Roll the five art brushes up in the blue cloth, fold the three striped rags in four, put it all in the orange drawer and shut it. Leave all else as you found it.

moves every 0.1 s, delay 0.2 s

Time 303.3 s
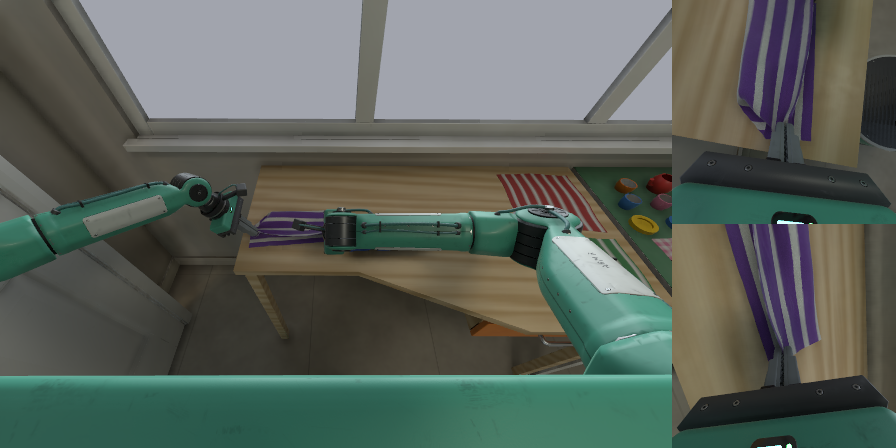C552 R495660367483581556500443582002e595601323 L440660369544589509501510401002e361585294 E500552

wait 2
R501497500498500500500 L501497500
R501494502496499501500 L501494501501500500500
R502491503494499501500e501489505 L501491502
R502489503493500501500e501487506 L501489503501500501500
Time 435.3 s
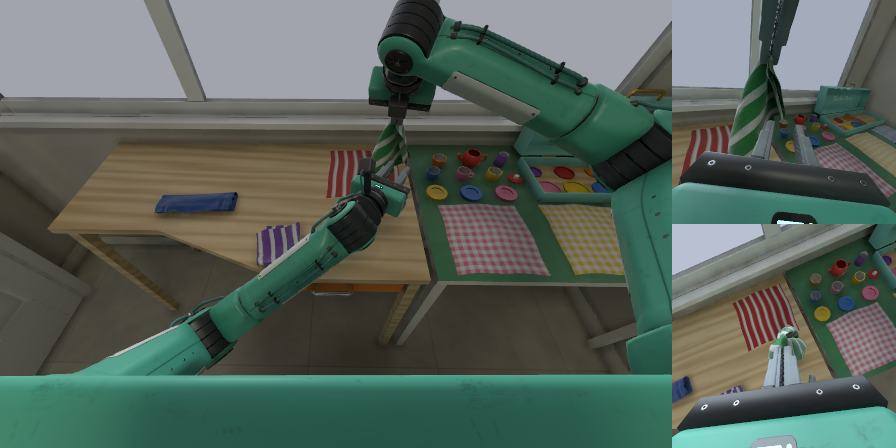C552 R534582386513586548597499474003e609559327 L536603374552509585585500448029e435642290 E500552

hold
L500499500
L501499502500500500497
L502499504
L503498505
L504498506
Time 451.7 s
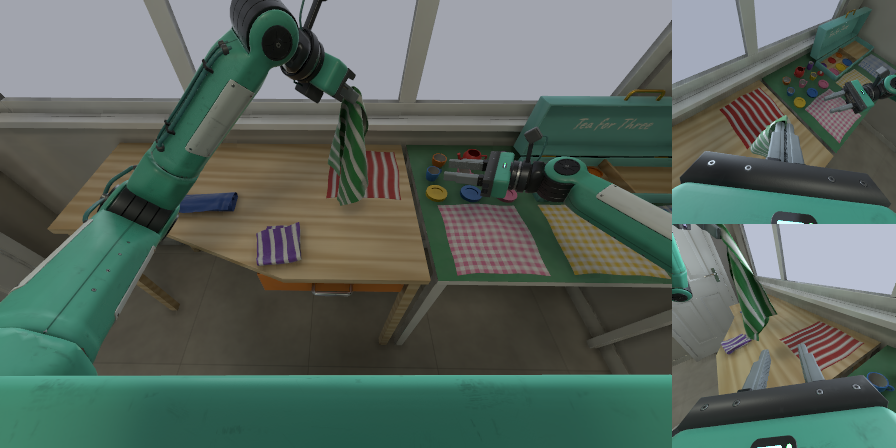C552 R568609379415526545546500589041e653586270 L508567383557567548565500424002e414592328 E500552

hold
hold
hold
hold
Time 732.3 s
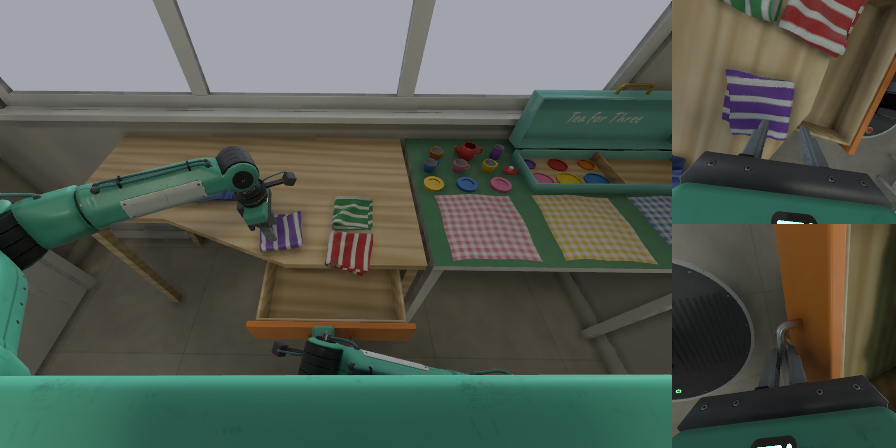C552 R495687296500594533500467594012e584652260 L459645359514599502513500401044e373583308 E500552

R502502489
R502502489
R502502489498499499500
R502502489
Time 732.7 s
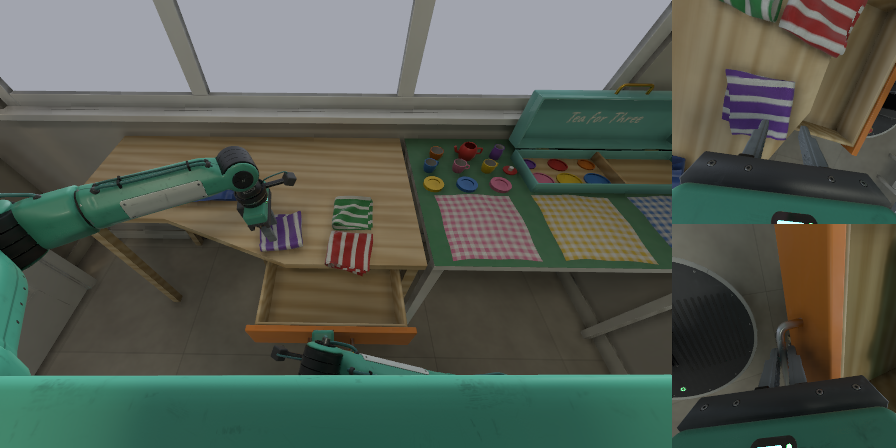C552 R495687293500594533500467594012e584653259 L459645359514599502513500401044e373583308 E500552

R502502489497498499500
R502502488
R502502488
R502502488498499498500
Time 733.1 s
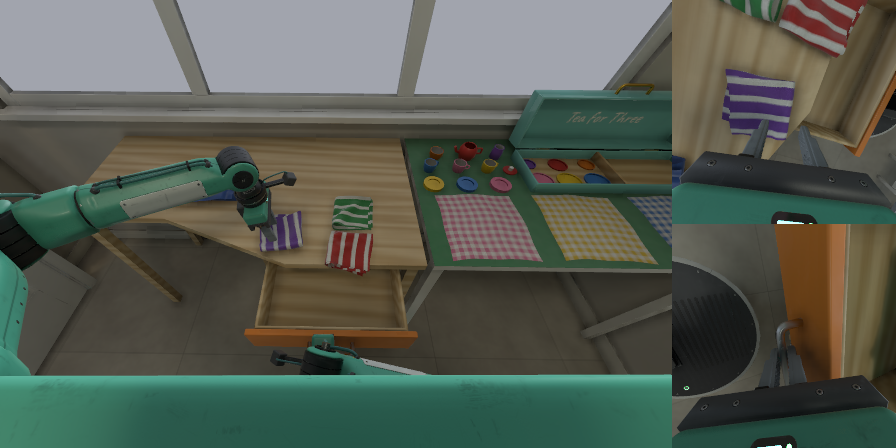C552 R495687291500595532500468595012e584653258 L459645359514599502513500401044e373583308 E500552

R502502489
R502502489
R502502489
R502502489
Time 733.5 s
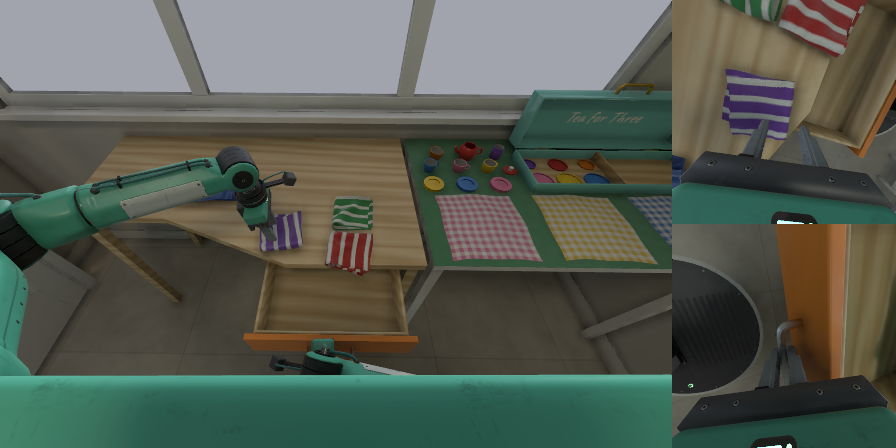C552 R495687288500595531500469595012e584653256 L459645359514599502513500401044e373583308 E500552

R502502489498499499500
R502502489
R502502489
R502501489
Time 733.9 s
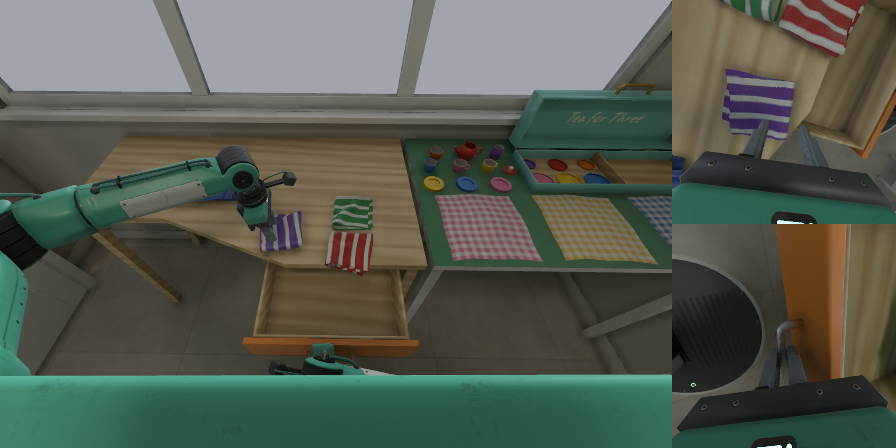C552 R495687285500595531500469595012e584653255 L459645359514599502513500401044e373583308 E500552

R502501488
R502501488
R502501488497499499500
R502501489
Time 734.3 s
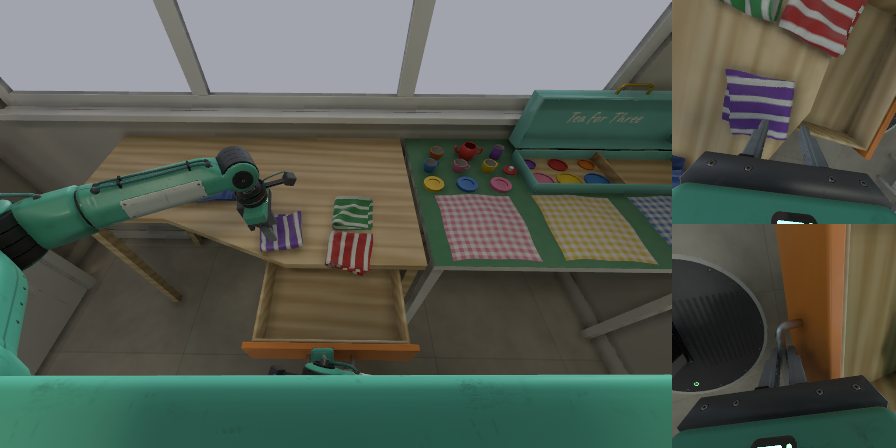C552 R495687283500595531500469595012e584654253 L459645359514599502513500401044e373583308 E500552

R502501489
R502501489
R502501489
R502501489
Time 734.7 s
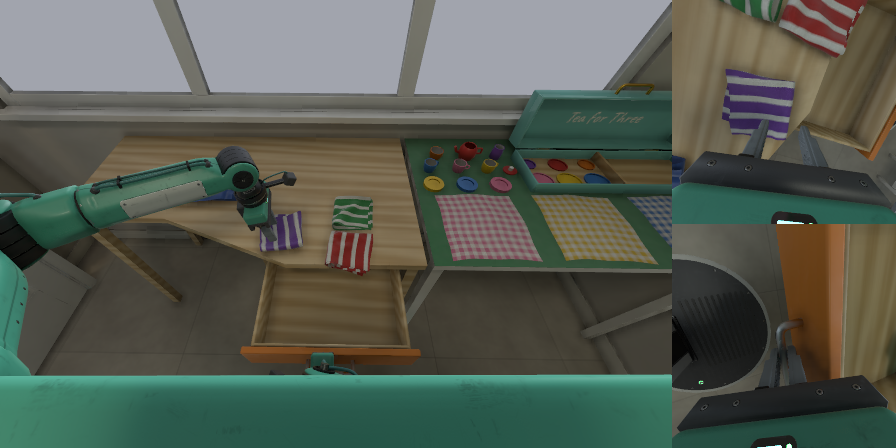C552 R495687280500596529500471596012e584654252 L459645359514599502513500401044e373583308 E500552

R502501489498498498500
R502501489
R502501489
R502501489
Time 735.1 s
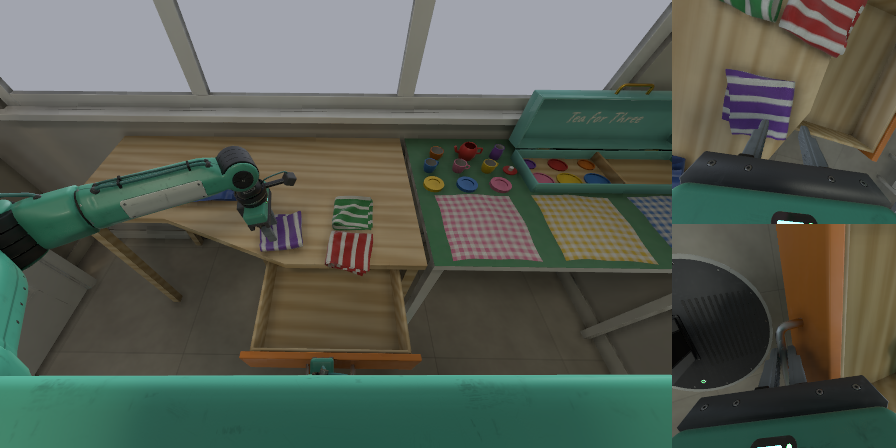C552 R495687278501596529500471596012e584654251 L459645359514599502513500401044e373583308 E500552

R502501489
R502501489498499499500
R502501488
R502501488
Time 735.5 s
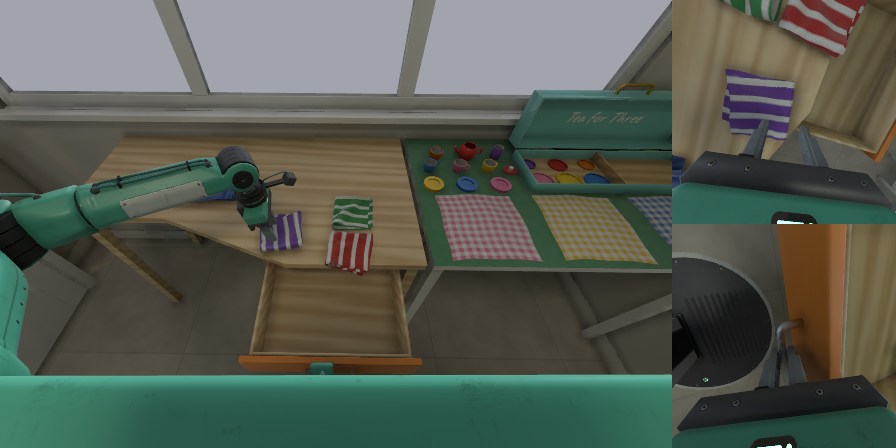C552 R495687276501596529500471596012e584654250 L459645359514599502513500401044e373583308 E500552

R502501489
R502501489
R502501489
R502501489
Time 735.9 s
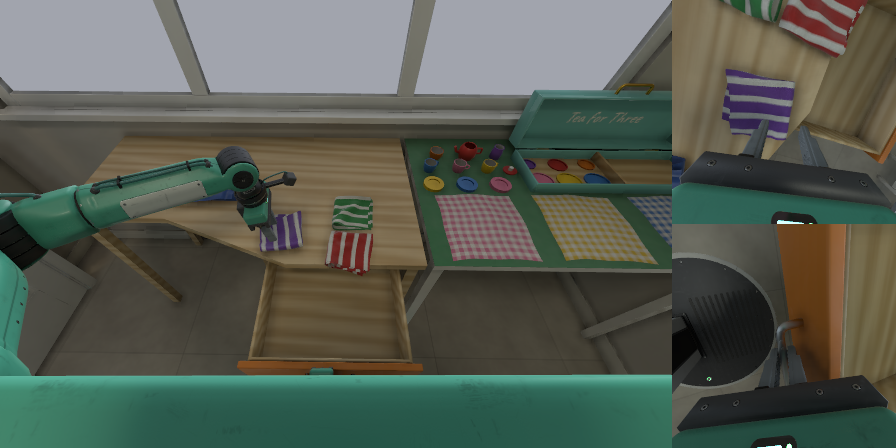C552 R495687273500596528500472596012e584654248 L459645359514599502513500401044e373583308 E500552

R502501489
R502501489
R502501489498499499500
R502501489
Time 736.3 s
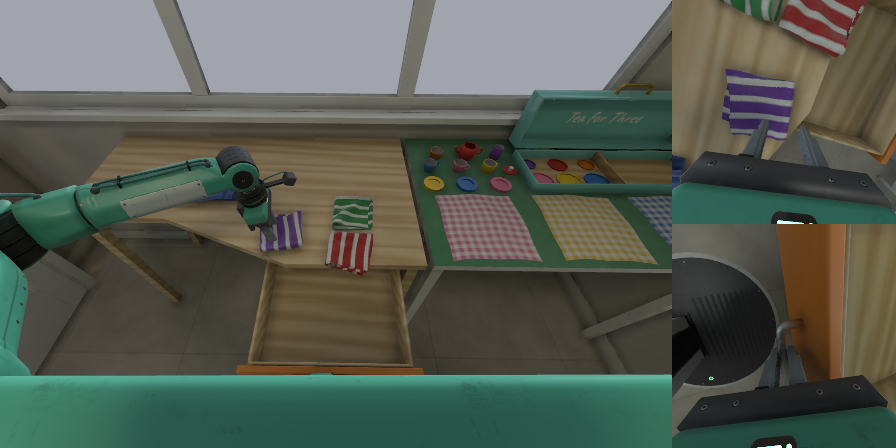C552 R495686270500596528500472596012e584654247 L459645359514599502513500401044e373583308 E500552

R502501489e500500501
R503501489
R503501489498498499500
R503501490
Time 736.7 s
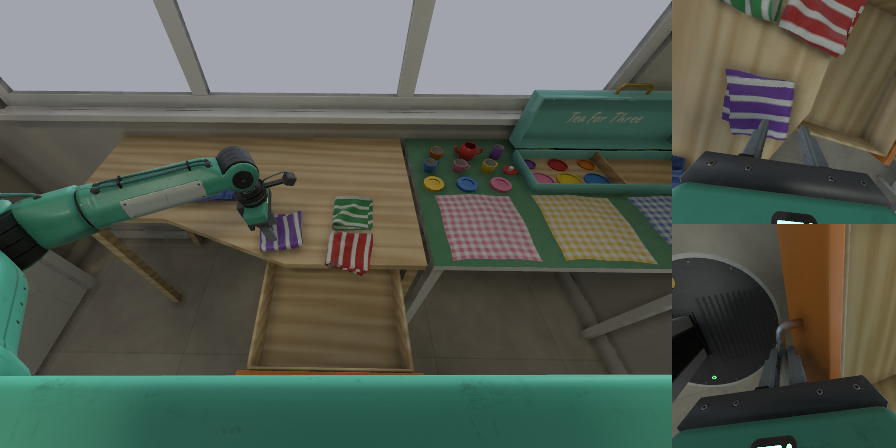C552 R495686268500596528500472596012e584654246 L459645359514599502513500401044e373583308 E500552

R503501491
hold
hold
hold
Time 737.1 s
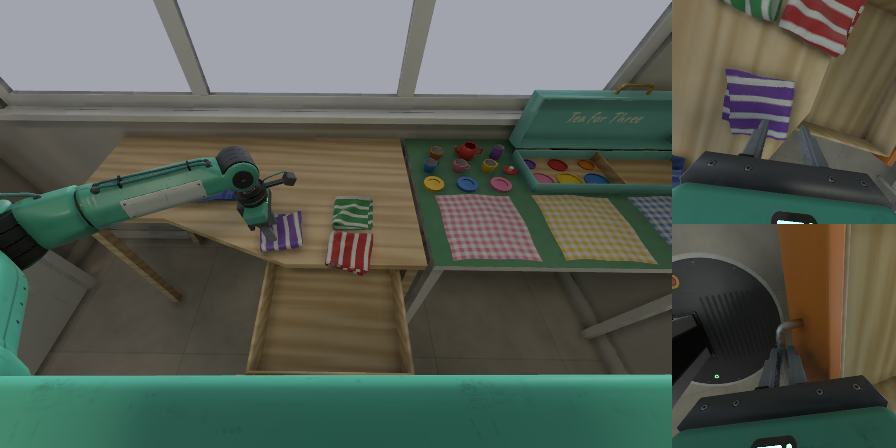C552 R495686266500596527500473596012e585654245 L459645359514599502513500401044e373583308 E500552

R503501494
R502501492
R502501490
R502501489
R502501489498499498500
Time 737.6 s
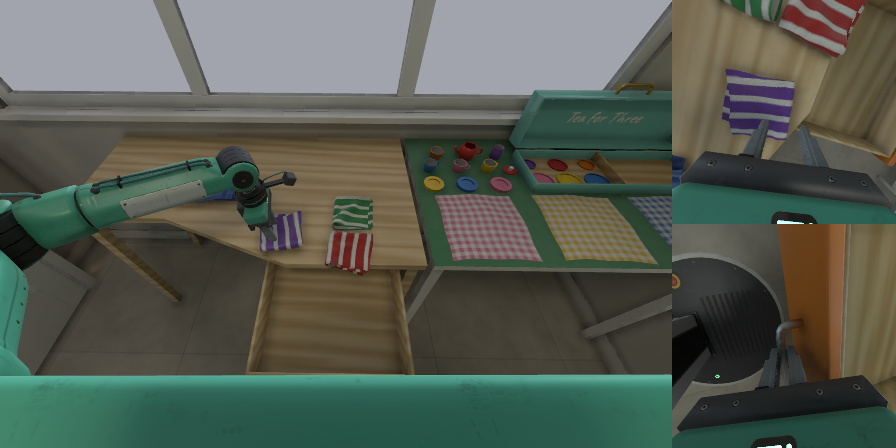C552 R495686265500596527500473596012e585654245 L459645359514599502513500401044e373583308 E500552

R502501489
R502501489
R502501489
R502501489
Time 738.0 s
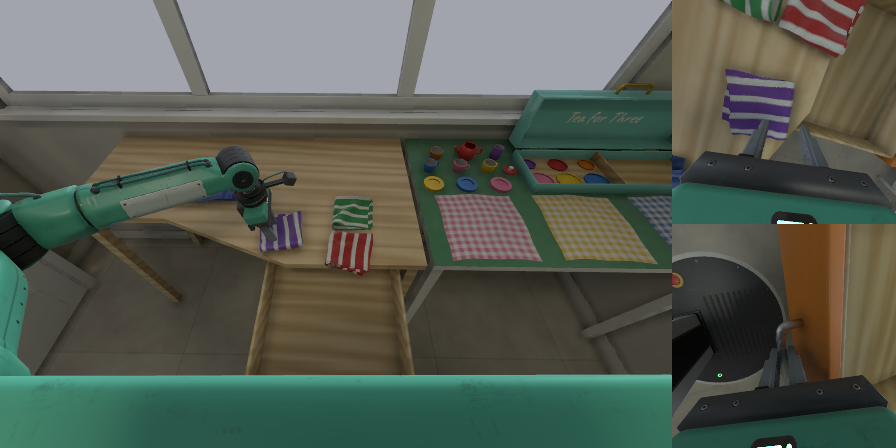C552 R495686263501596527500473596012e584655243 L459645359514599502513500401044e373583308 E500552

R502501489
R502501489
R502501489498498499500
R501501489
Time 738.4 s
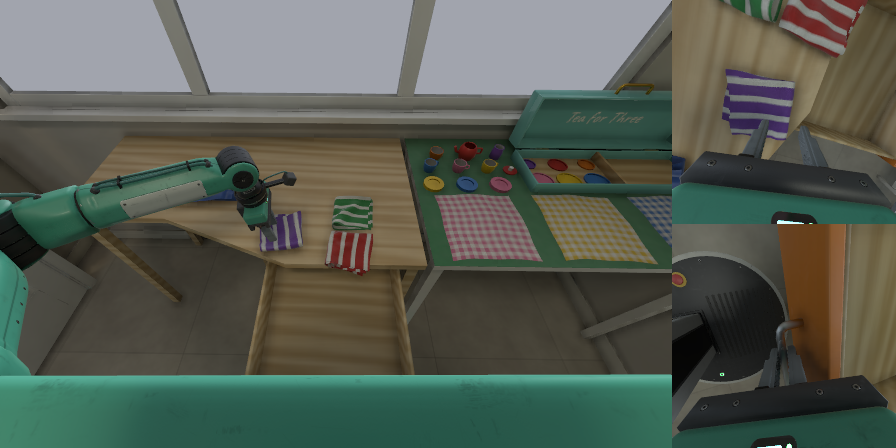C552 R495686260501596527500473596012e584655242 L459645359514599502513500401044e373583308 E500552

R501501489
R501501488
R501500499500500500500
R501500499498499500500
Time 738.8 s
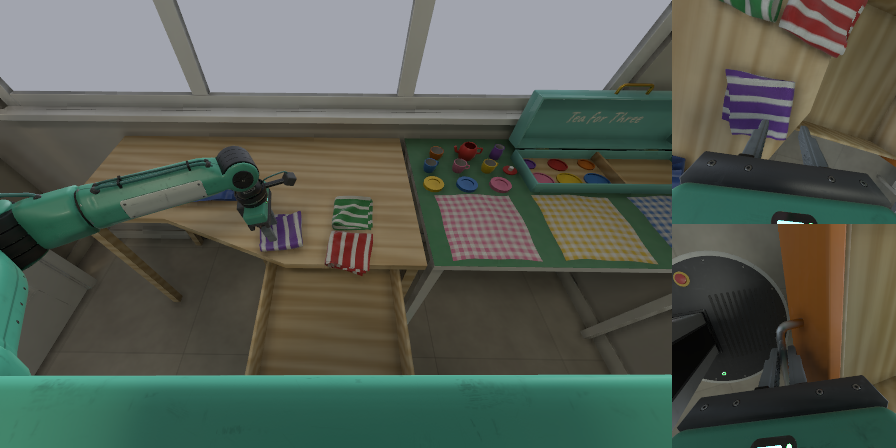C552 R495686258501596527500473596012e584655241 L459645359514599502513500401044e373583308 E500552

hold
hold
hold
hold
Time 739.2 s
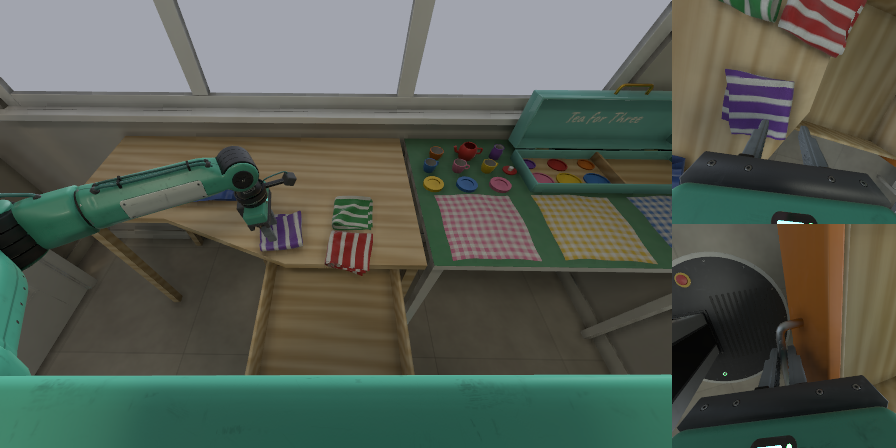C552 R495686259500597526500474597012e584655241 L459645359514599502513500401044e373583309 E500552

R502501498499498499510
hold
R501500500500499499504
hold
